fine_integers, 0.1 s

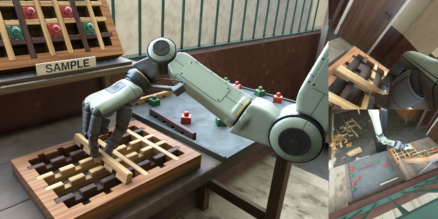R 246 483 66, -13 24 -96, -48 84 28, 2, tips 19 40 149, 22 69 151, 8 53 78, -14 51 70. Base. Camera -332 433 393, 92 -14 -37, -15 -99 3
24621,48287,6570,7784,-29473,-4172,186,1945,3995,14870,2152,6852,15059,833,5332,7786,-1410,5065,6951,0,0,0

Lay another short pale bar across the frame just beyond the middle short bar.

24751,48084,6250,7713,-29373,-3835,0,2040,4758,14679,2251,6092,14831,831,5328,7768,-1413,5072,6952,-2,-1,-1
